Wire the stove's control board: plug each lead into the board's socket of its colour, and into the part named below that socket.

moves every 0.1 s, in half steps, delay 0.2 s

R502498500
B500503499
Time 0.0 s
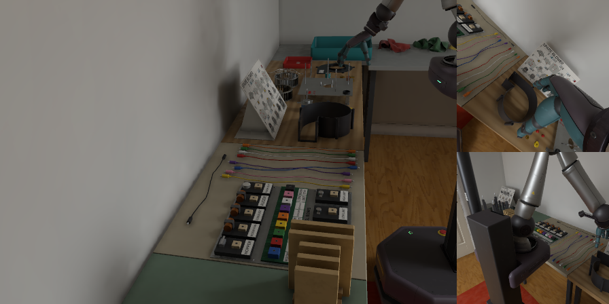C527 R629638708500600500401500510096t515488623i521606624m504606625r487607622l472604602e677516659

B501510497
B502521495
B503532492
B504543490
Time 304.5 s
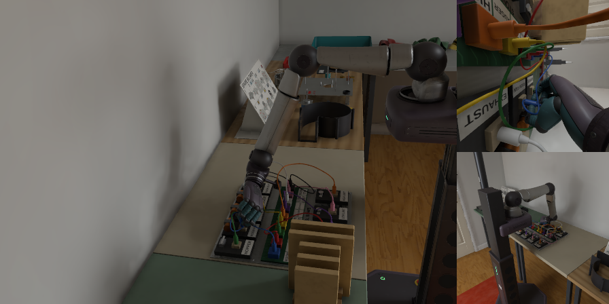C527 R497710532435569468535490407003t518531607i519554608m506544572r490540564l479539557e555595584

Rt504527481i507473477m500500497r500500497l501500498
Rm500500497r500500497l500500498
hold
Ri507472476m500500497r500501497l500500498
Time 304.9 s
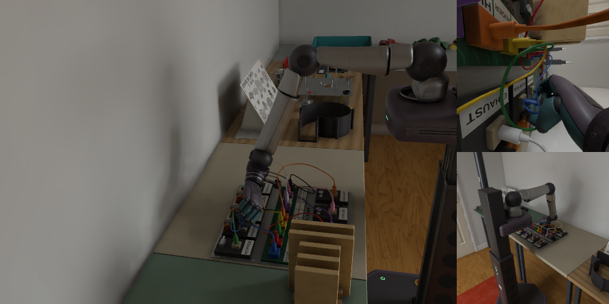C527 R497710533435569468535490407001t517533607i518555609m506544568r490540561l479539555e555595584

hold
hold
R502496500t504527480m500501498r499501499l500501499
R502492500
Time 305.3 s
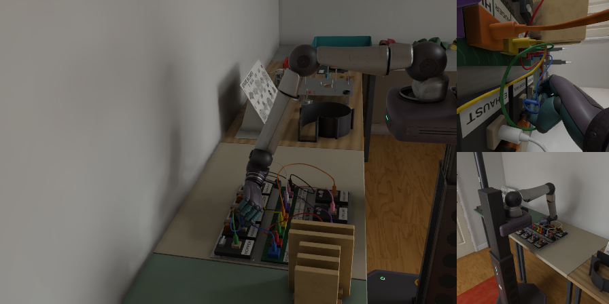C527 R497710533435569468535490407001t517534607i518556609m506544565r491541557l479539553e555595584

R502490500
R502488500i507471475r500502499l500501499
R502486500
R502484500
hold
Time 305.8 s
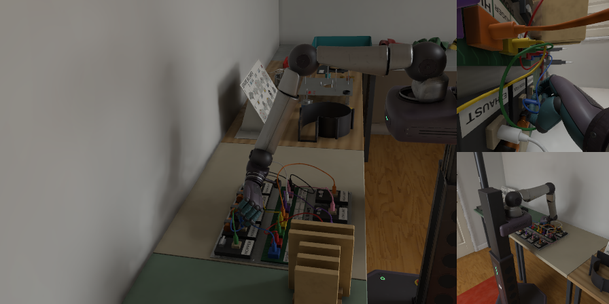C527 R497710533435569468535490407002t518534607i519555610m506545563r490542557l478541552e555595584

hold
R502490500
hold
hold
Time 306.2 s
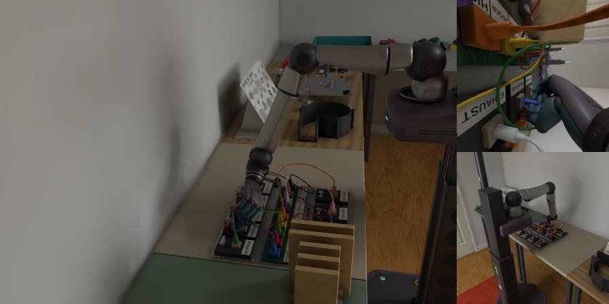C527 R496708533435569468535490407001t518534607i519556610m506545563r490543556l478541551e555594584

hold
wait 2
R503498505
hold
hold
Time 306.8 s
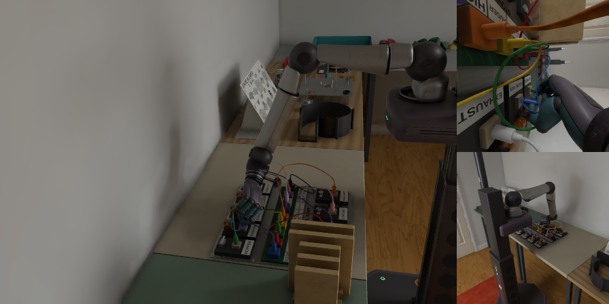C527 R497708533435569468535490407001t517534607i519556610m506545563r490543556l478541551e555593584

hold
hold
R502482501t504525481i507472476l500501500
R503464503t503522485i506475481
R498442509500502500500t502519487i505477483e507450511
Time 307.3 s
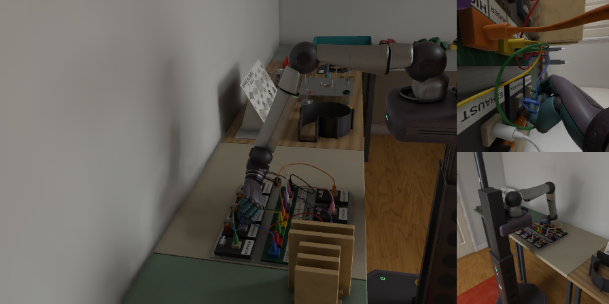C527 R497708533435569468535490407001t517534607i519556610m506545563r490543556l478541551e555593584

R493430512t502517489i505478485e509442510
R481418521498504500500t502516490i505480486e511440512
R469412531t501515491i504481487e512440505
R449410544500504500500i504481488e511446501
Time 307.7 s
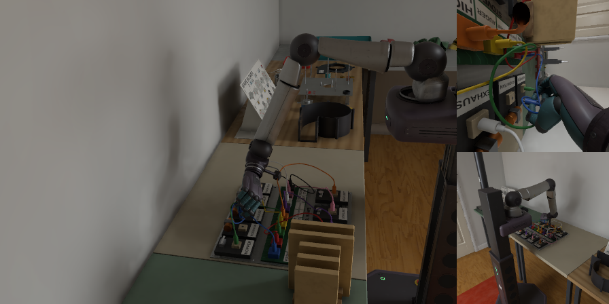C527 R496700534435569469534490407001t518534607i518556610m506545563r490543556l478542551e556586586

R433414554500504500500t501514491i504482488
R423430563500504500500t502514492
R422448565500504500500i504483489
R425464562500504500500
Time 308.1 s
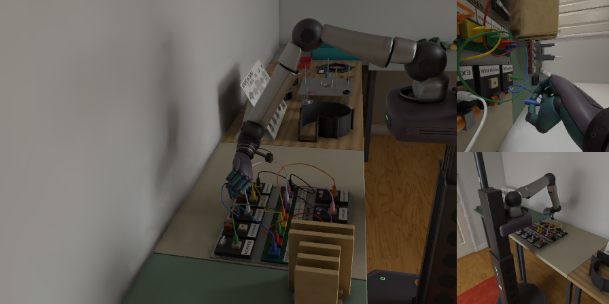C527 R488685541434569470532490406002t517533607i519555610m506545563r490543556l478542551e558576586

R434476556t501513492
R446486547
R456492538500504502500
R473496523
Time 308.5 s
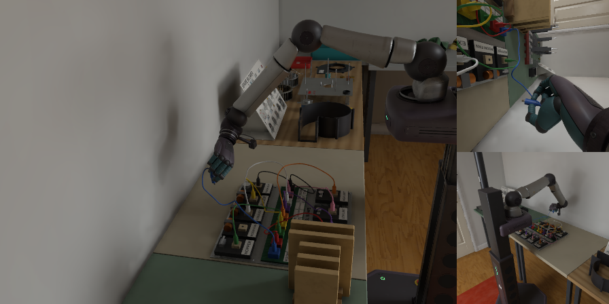C527 R475678552434569471530489405002t518533607i518555610m506545563r490543556l478542551e558578586

hold
hold
hold
hold
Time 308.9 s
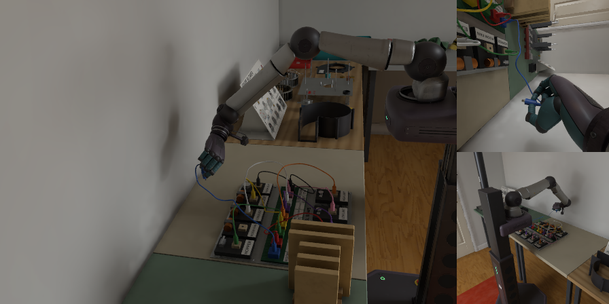C527 R468677557433569472529490405002t518533607i518555610m506545563r490543556l478542551e557583586

hold
hold
hold
R502496500
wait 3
R523502494
R546506484
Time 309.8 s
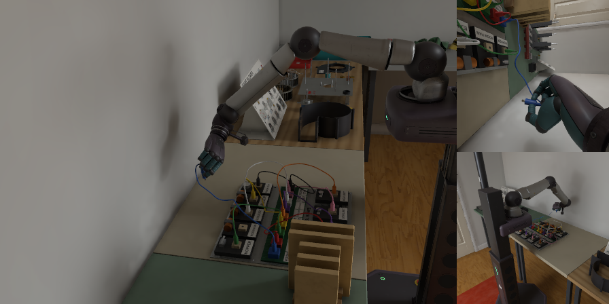C527 R468676556433569472529490405002t518533607i518555610m506545563r490543556l478542551e557582586

R569514472
R581522461e512466515
R589536446500502498500e510476514
R591548435e505492511
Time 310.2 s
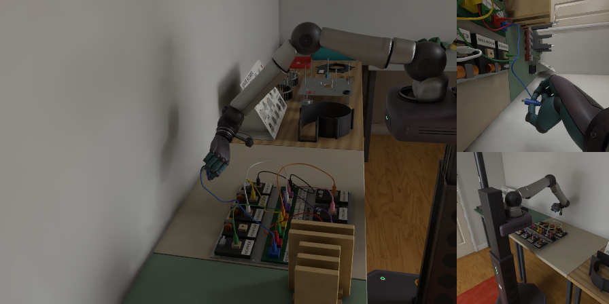C527 R474678554433569472529490405002t518533607i518555610m506545563r490543556l478542551e558578587

R583564429500502498500e496516501
R569576429500502500500e489542499
R548582438e486558493
R531582451500502500500
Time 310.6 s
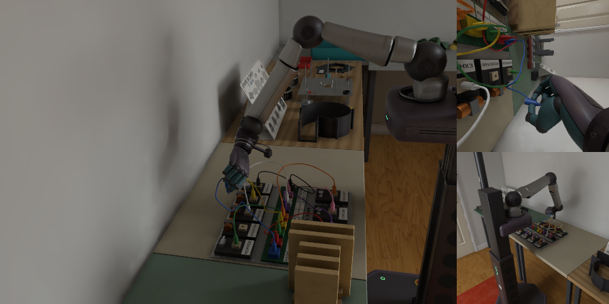C527 R489686544433569473527490404002t518533607i518555610m506545563r490543556l478542551e559575589

R515570469
R505558480498502500500
R501534489
hold
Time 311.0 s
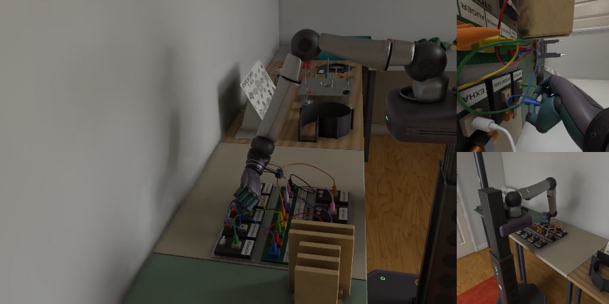C527 R495700534433569474526490404002t518533607i518555610m506545563r490543556l478542551e557586588

hold
hold
hold
hold
hold
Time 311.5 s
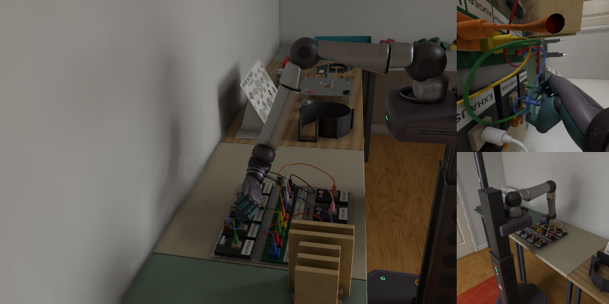C527 R495705533433569474526489404002t518533607i518555610m506545563r490543556l478542551e556590587

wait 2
R501504504
R501510506
R502514508
R501512506
R501508506
R503504503
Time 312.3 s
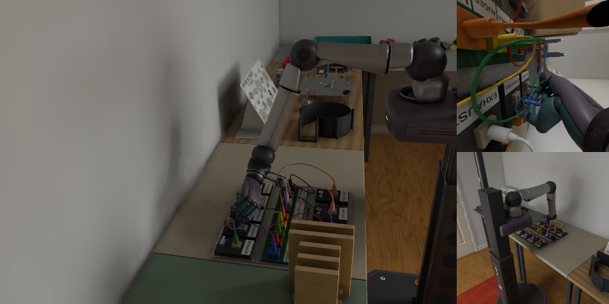C527 R495706533432569474526489404002t518533607i518555610m506545563r490543556l478542551e556592587

hold
hold
hold
hold
hold
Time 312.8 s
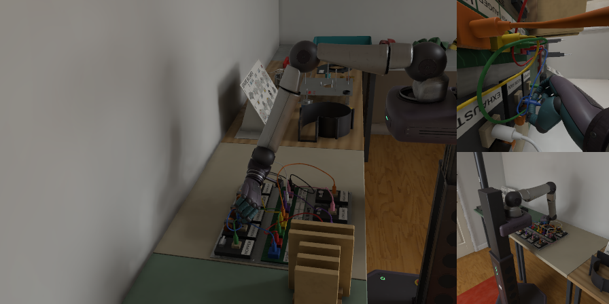C527 R495707534433569474526489404002t517533607i518555610m506545563r490543556l478542551e556593587

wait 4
R510498499
R518498497
R524498498
R526500497
R524498498
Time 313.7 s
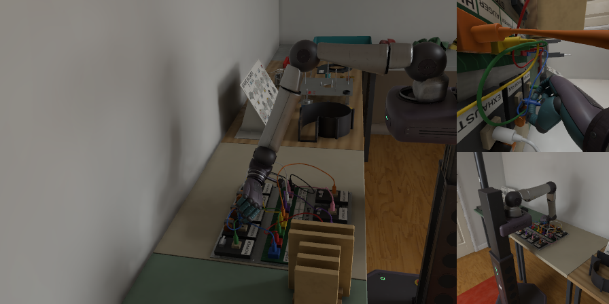C527 R497707534433569474526489404002t517533607i518555610m506545563r490543556l478542551e556593587

R524498498
hold
hold
R502498501
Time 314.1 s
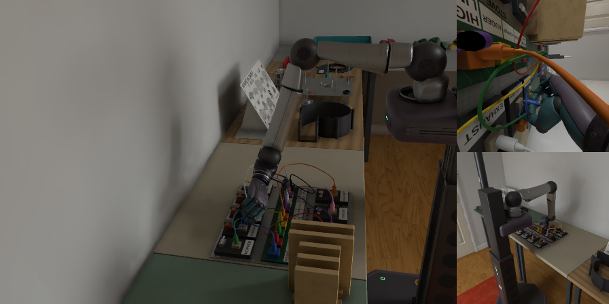C527 R500707533432569474526489404002t517533607i518555610m506545563r490543556l478542551e557592589

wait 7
R494498501
R488498501
R484498500
R484500500
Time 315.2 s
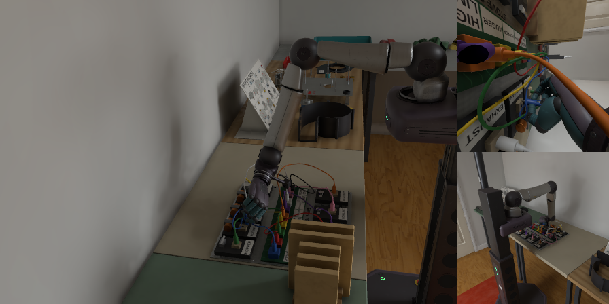C527 R500707533432569474526489404002t517533607i518555610m506545563r490543556l478542551e557591589

R485500500
R488500501
hold
hold
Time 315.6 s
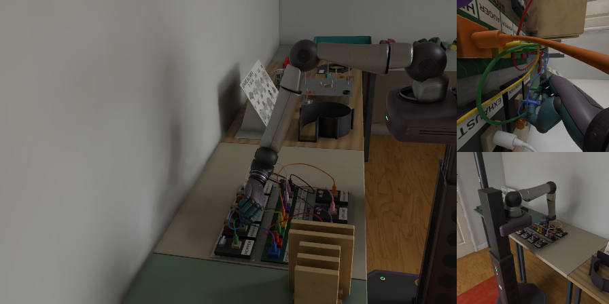C527 R497708533433569474526489404002t517533607i518555610m506545563r490543556l478542551e556592587

R500498502
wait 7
R502500500
R504502499
R504504499
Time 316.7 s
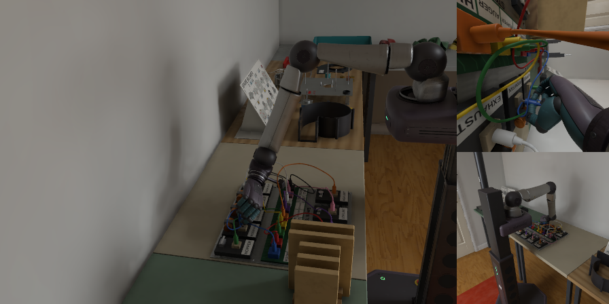C527 R496708533433569474526489404002t517533607i518555610m506545563r490543556l478542551e556593587

R504506501
hold
hold
hold
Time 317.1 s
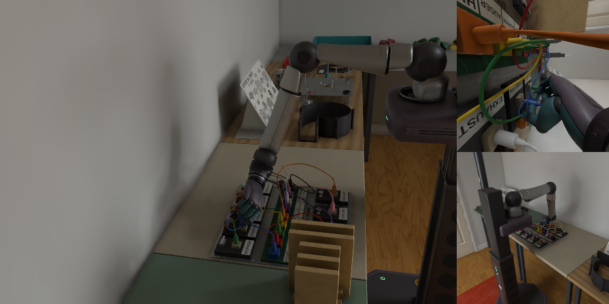C527 R496708533432569474526489404002t517533607i518555610m506545563r490543556l478542551e556593587

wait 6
R504502501
R506504500
R506506500
hold
hold
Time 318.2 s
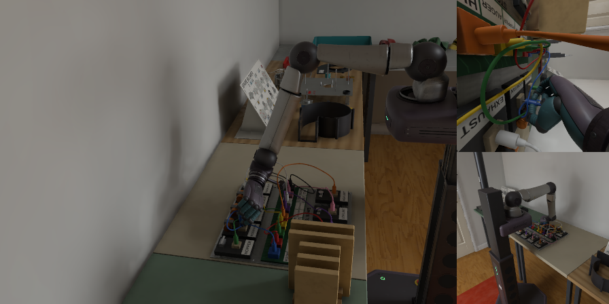C527 R496709533432569474526489404002t517533607i518555610m506545563r490543556l478542551e556594587

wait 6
R504504501
R506506500
R506508500
hold
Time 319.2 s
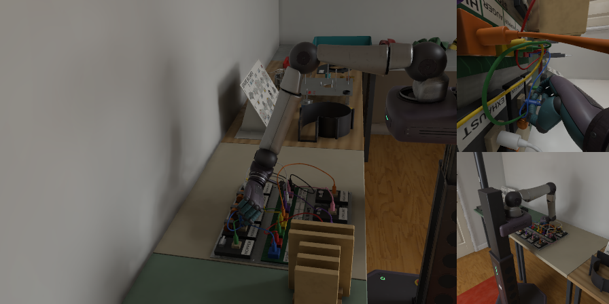C527 R497709533432569474526489404002t517533607i518555610m506545563r490543556l478542551e556594587

hold
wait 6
R504504501t503512493i504485490
R502500501t502506497i501494494m500500503r500500503l500499501
Rt502499499i500505497m500498506r500497505l501499504
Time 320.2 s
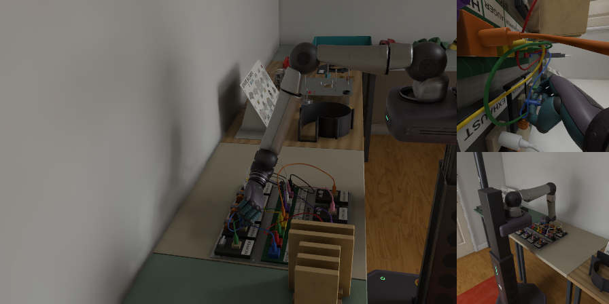C527 R497709533432569474526489404002t516533607i518555610m506545563r490543556l478542551e556594587

Rt501495501i499510498m500499507r500497509l501498505
Rt501494502i499510499r500498507
Rt501494500m500500503r500500506
Ri500502500m500500505r500500504l500500502
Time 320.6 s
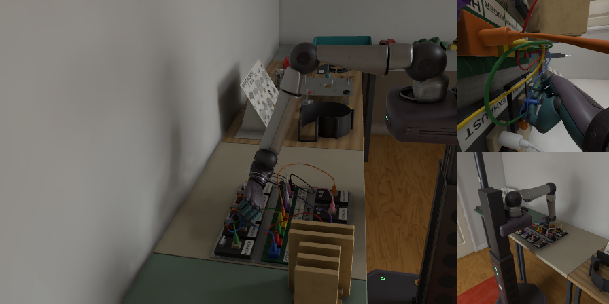C527 R497710533433569474526489404007t517531607i518562607m506543569r490540562l478540555e556594587

hold
Rt500499499i500499500m500500502r500500502l500500502
Rm500500502
hold
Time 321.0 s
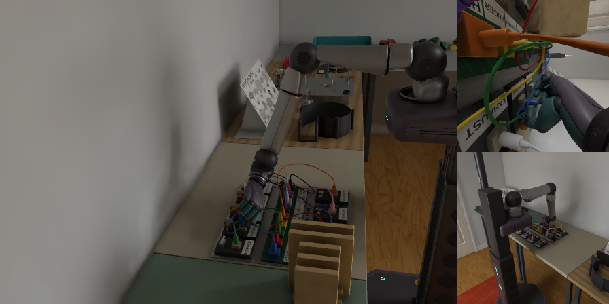C527 R497709533433569474526489404013t518527606i518566608m506543573r490540567l478540557e556594587

Rt500501500l501499501
Rr500500499l500499501
Rm499501501
Rt500501501
Rr499501499
R502500500502500500500
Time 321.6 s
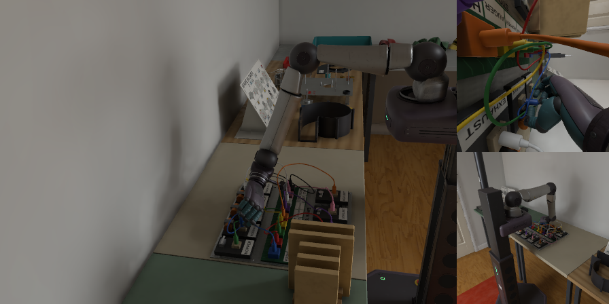C527 R497709533432569474526489404012t517527606i517566608m506543574r490540567l478539559e556594587

R500500500515500492500t500501500
R498500499527498485500
R495498497538500478500
R495500497542500477500r501500500
R495502497542504477500m501500501
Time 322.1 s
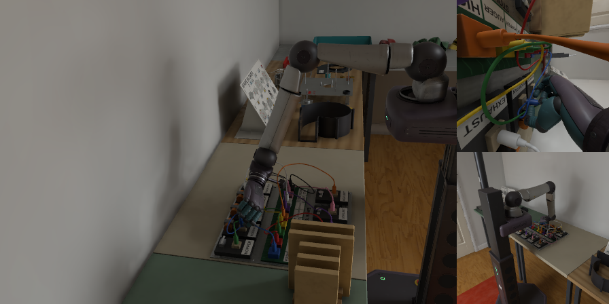C527 R497710533435573478526494404011t517528607i517566608m506544574r489541566l478539559e555591583

R493504498542504479500r501499500
R493504498539506484500
R491506498536504489500l501500500
R488506503527504493500
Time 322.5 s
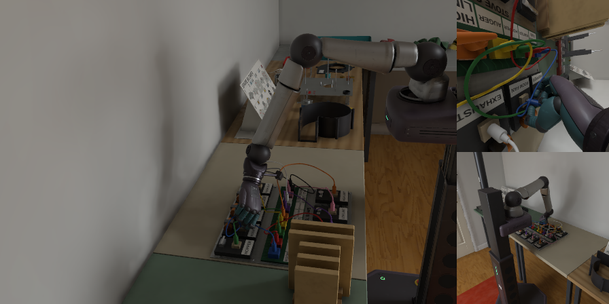C527 R497711534446584498526514404011t517529606i517566608m506543574r490541566l478539559e554583566

R485506508r499500501
R487504514508502500500
R487500514
R487498514t500499500m499500499
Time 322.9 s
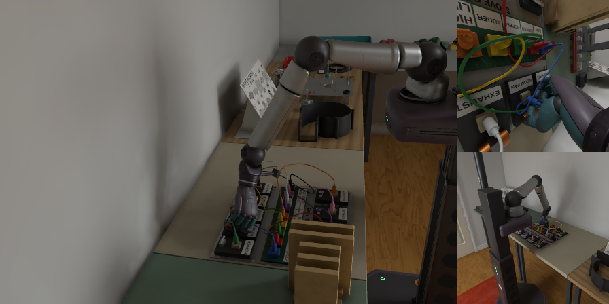C527 R495712534451586514525529408011t517529606i517566608m507544575r490540566l479539559e555582552

R487498514500500500500
R490498511r500501500
hold
hold
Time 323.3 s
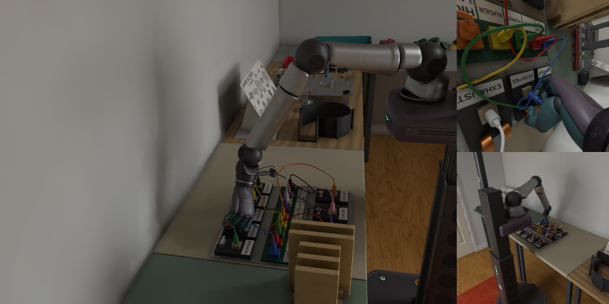C527 R492712536451586516524531408011t517529606i517566608m506544574r490540566l479539559e555584552

Rr501500500
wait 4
Rr499500500
hold
hold
R506498499496500501500
R511496495492498502500
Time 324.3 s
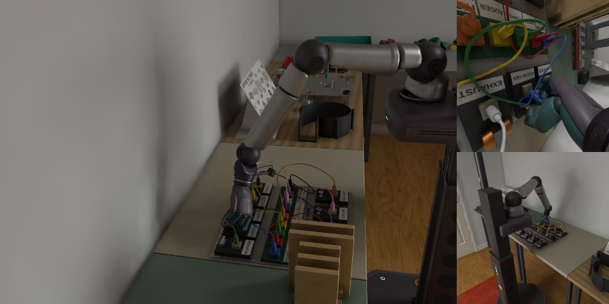C527 R491712537451586515524531408012t517528606i517566608m506544574r490540566l479539559e555584552

R515494494480498503500e494500557
R517492496468496504500e494506580
R516492498458498507500e494518599
R516490498455498509500e497530600
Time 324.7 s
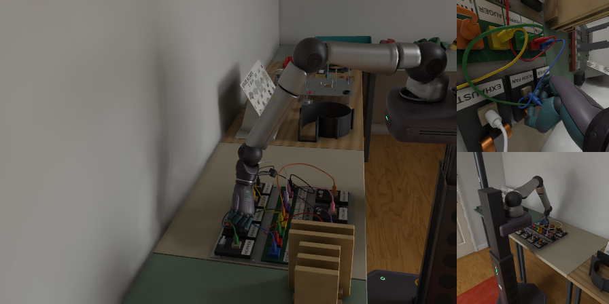C527 R493712535450586509525525406012t517528606i517566608m506544574r490540566l479539559e554583555

R515492500453498510500
R513490503453498512500
R507492504465500509500
hold
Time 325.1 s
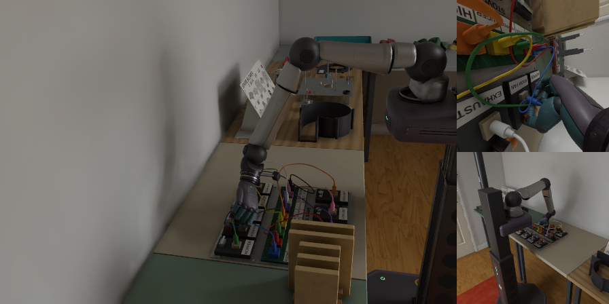C527 R495711534445583486526500403012t517528606i517566608m506544574r490540566l479539559e554587573

R502496500492500502500t500501500
hold
hold
hold
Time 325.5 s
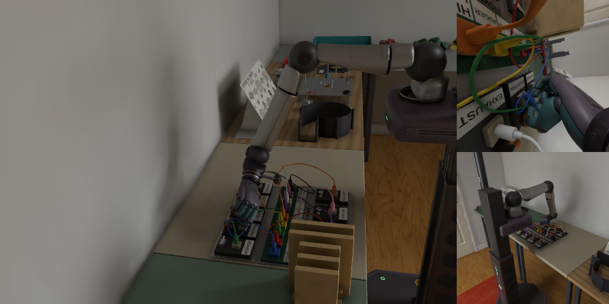C527 R495710534443578476526489404012t517528606i517566608m506544574r490540566l479539559e555592580

hold
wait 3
R502498501507506486500
R502496500513510472500
R500496498519512460500
